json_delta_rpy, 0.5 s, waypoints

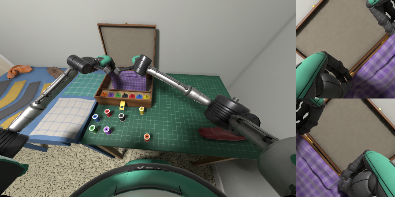R 607 61 183, 38 0 -93, 90 24 36, 0, tips 15 39 125, 21 52 126, 4 50 125, -12 47 122, -28 49 109. L 613 219 180, 37 -3 -93, -89 29 -36, 0, tips 16 -43 123, 21 -57 125, 5 -55 124, -13 -51 122, -28 -53 109. Base. Head 0 48. Camera 108 0 550, 61 0 -79, 0 -100 0

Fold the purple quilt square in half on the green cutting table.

{"right": {"position": {"x": 12.0, "y": -0.3, "z": -8.5}, "rotation": {"roll": 0.1, "pitch": -0.1, "yaw": 0.0}, "thumb": {"thumb_x": 0.9, "thumb_y": 9.9, "thumb_z": -2.9}, "index": {"index_x": -0.4, "index_y": -6.9, "index_z": -2.7}, "middle": {"middle_x": 0.3, "middle_y": -1.4, "middle_z": -0.5}, "ring": {"ring_x": 0.0, "ring_y": -0.1, "ring_z": 0.0}, "little": {"little_x": 0.1, "little_y": 0.0, "little_z": 0.0}}, "left": {"position": {"x": 14.9, "y": -0.6, "z": -7.7}, "rotation": {"roll": 0.0, "pitch": -0.1, "yaw": 0.1}, "thumb": {"thumb_x": 0.0, "thumb_y": -3.7, "thumb_z": -1.2}, "index": {"index_x": -0.8, "index_y": 2.9, "index_z": -1.3}, "middle": {"middle_x": 0.0, "middle_y": 0.5, "middle_z": 0.0}, "ring": {"ring_x": 0.0, "ring_y": 0.1, "ring_z": 0.0}, "little": {"little_x": 0.1, "little_y": 0.0, "little_z": 0.0}}, "base": {"forward": -0.1, "left": 0.3, "turn_left": 0.0}}
